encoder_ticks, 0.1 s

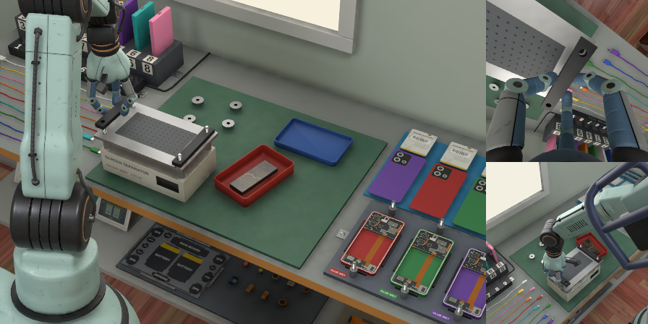R joints -28 10 113 -6 48 -59, 361 197 149, 1 1 -100, -1 100 1, 26, tips 0 -24 147, 17 10 146, -17 10 145. Torso joints 236. Base. Camera -679 -787 1222, 63 40 -66, 52 -85 -2
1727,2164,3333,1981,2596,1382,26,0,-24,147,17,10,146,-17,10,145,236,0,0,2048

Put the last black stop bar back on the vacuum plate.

1728,2170,3337,1980,2586,1384,11,0,-15,144,15,4,145,-17,5,144,236,0,0,2048
